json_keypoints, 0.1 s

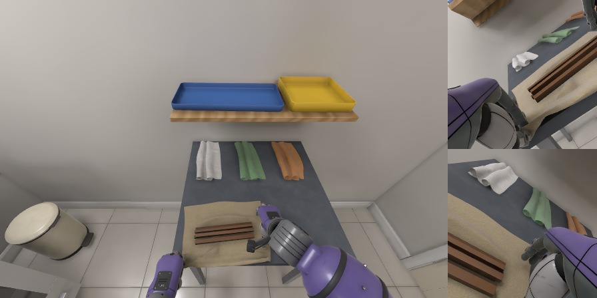R 357 -127 34, 0 0 -100, 100 0 0, 86, tips 15 -3 125, 21 98 126, 4 99 125, -12 97 122. L 246 129 19, 27 0 -96, -96 0 -27, 0, tips 16 -44 122, 20 -57 125, 4 -55 124, -13 -52 122. Base. Head 0 45. Camera 131 0 632, 71 0 -70, 0 -100 0
{"right": {"points": [357.5, -127.8, 154.4, 304.0, -127.4, 34.5, 410.4, -127.5, 34.3], "thumb": [15.4, -3.1, 124.7], "index": [20.6, 97.6, 125.6], "middle": [4.3, 99.1, 125.4], "ring": [-12.3, 96.6, 121.8]}, "left": {"points": [213.3, 128.4, 134.4, 236.5, 128.5, 16.2, 255.7, 128.5, 21.7], "thumb": [15.5, -44.2, 122.1], "index": [20.3, -57.4, 124.9], "middle": [4.1, -55.1, 123.9], "ring": [-12.7, -52.1, 121.9]}, "base": [0.0, 0.0, 0.000], "head": [-0.001, 0.780]}

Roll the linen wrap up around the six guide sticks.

{"right": {"points": [359.5, -129.1, 148.3, 310.0, -128.6, 28.4, 408.6, -128.7, 28.2], "thumb": [15.5, 0.1, 124.0], "index": [20.6, 93.1, 125.7], "middle": [4.3, 94.1, 125.4], "ring": [-12.2, 92.4, 121.8]}, "left": {"thumb": [16.7, -51.7, 119.2], "index": [20.5, -50.4, 122.8], "middle": [4.2, -54.2, 123.3], "ring": [-12.7, -52.0, 122.0]}, "base": [-0.2, 0.0, 0.000]}
